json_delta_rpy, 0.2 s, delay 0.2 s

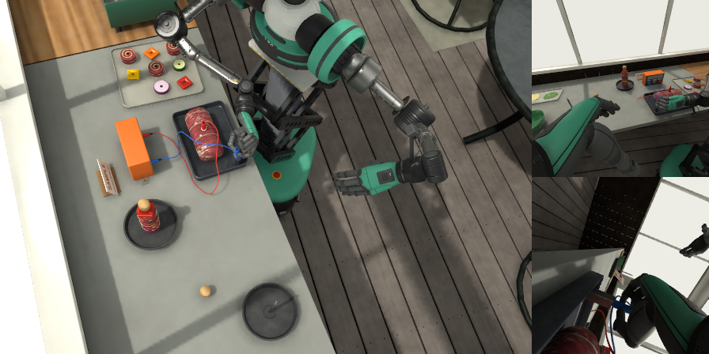R 422 165 82, 94 12 -31, -11 99 4, 0, tips 16 37 105, 18 58 108, 6 45 63, -10 43 56, -22 42 51. L 298 500 306, -13 -53 -83, -95 30 -4, 96, tips 15 12 123, 21 -106 124, 4 -106 125, -13 -107 122, -28 -104 102. Base. Camera 947 649 1422, -37 -24 -90, -71 70 10

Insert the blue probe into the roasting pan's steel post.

{"right": {"grip": 0.01, "thumb": {"thumb_x": -1.0, "thumb_y": -8.6, "thumb_z": 4.2}, "index": {"index_x": -1.5, "index_y": 9.0, "index_z": 4.2}}}
